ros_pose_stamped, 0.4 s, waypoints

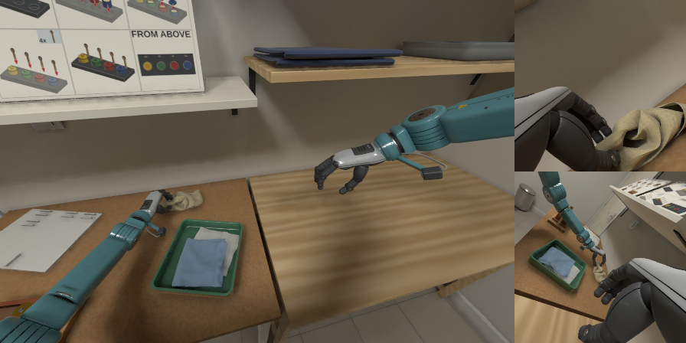R 447 -283 278, 8 19 -98, 37 91 20, 45, tips 15 17 124, 21 76 125, 4 76 125. L 722 243 47, 63 -24 -73, -74 7 -67, 20, tips 15 -21 124, 21 -56 125, 4 -56 125. Base. Head -12 38. Camera 162 -18 592, 77 -16 -62, -21 -98 0
right_pose: {position: {x: 0.4471, y: -0.2826, z: 0.2776}, orientation: {x: 0.194, y: 0.976, z: 0.099, w: 0.020}}
right_gripper: {position: 0.0446}
right_thumb: {thumb_x: 0.0150, thumb_y: 0.0169, thumb_z: 0.1244}
right_index: {index_x: 0.0212, index_y: 0.0765, index_z: 0.1251}
right_middle: {middle_x: 0.0036, middle_y: 0.0765, middle_z: 0.1255}
left_pose: {position: {x: 0.7225, y: 0.2432, z: 0.0474}, orientation: {x: -0.602, y: 0.710, z: -0.320, w: 0.176}}
left_gripper: {position: 0.0200}
left_thumb: {thumb_x: 0.0150, thumb_y: -0.0208, thumb_z: 0.1240}
left_index: {index_x: 0.0215, index_y: -0.0557, index_z: 0.1252}
left_middle: {middle_x: 0.0041, middle_y: -0.0560, middle_z: 0.1252}
base: {forward: 0.0000, left: 0.0000, turn_left: 0.000}
head: {pan: -0.209, tilt: 0.664}

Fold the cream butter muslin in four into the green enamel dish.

right_gripper: {position: 0.0447}
right_thumb: {thumb_x: 0.0152, thumb_y: 0.0170, thumb_z: 0.1245}
right_index: {index_x: 0.0212, index_y: 0.0765, index_z: 0.1250}
right_middle: {middle_x: 0.0037, middle_y: 0.0765, middle_z: 0.1254}
left_pose: {position: {x: 0.7225, y: 0.2430, z: 0.0510}, orientation: {x: -0.602, y: 0.710, z: -0.320, w: 0.176}}
left_gripper: {position: 0.0199}
left_thumb: {thumb_x: 0.0151, thumb_y: -0.0207, thumb_z: 0.1240}
left_index: {index_x: 0.0212, index_y: -0.0561, index_z: 0.1255}
left_middle: {middle_x: 0.0041, middle_y: -0.0557, middle_z: 0.1250}
base: {forward: 0.0000, left: 0.0002, turn_left: 0.000}
head: {pan: -0.212, tilt: 0.664}
